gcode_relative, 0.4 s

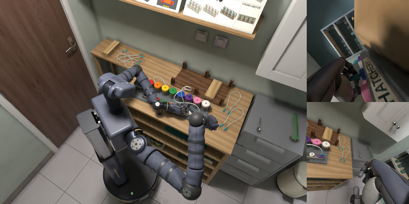R 421 -325 1229, 0 0 -100, 100 1 0, 15, tips 17 26 107, 17 68 108, 6 44 74, -10 40 66, -21 39 59. L 551 -15 940, 99 4 -16, -4 100 -2, 0, tips 14 -41 103, 19 -51 109, 7 -46 61, -10 -42 56, -22 -42 51. Base. Camera -63 -646 2204, 27 51 -81, 86 -50 -3

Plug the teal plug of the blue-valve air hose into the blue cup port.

T1 G91 G1 X0.0 Y0.0 Z0.0 A0.0 B0.0 C0.0 S14.9
T2 G91 G1 X0.9 Y0.3 Z4.5 A-0.2 B-0.6 C0.2 S0.0
T2 M100 (thumb) -0.2 -0.3 1.6
T2 M100 (index) -1.4 -1.0 3.2
T2 M100 (ring) 0.8 -0.9 0.7
T2 M100 (little) -0.4 1.0 1.1
